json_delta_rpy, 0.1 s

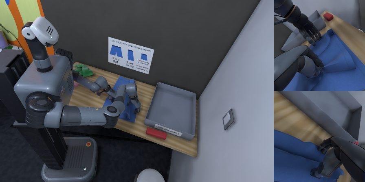R 534 143 32, -35 15 -92, 85 -36 -38, 62, tips 17 7 124, 27 86 124, 6 86 125, -16 86 121. L 386 195 30, 1 2 -100, -98 17 0, 0, tips 14 -39 124, 24 -52 125, 6 -54 126, -13 -48 121. Base. Camera 379 -615 954, 16 71 -69, 99 -9 14

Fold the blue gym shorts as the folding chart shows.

{"left": {"position": {"x": -2.5, "y": 1.1, "z": 1.1}}}
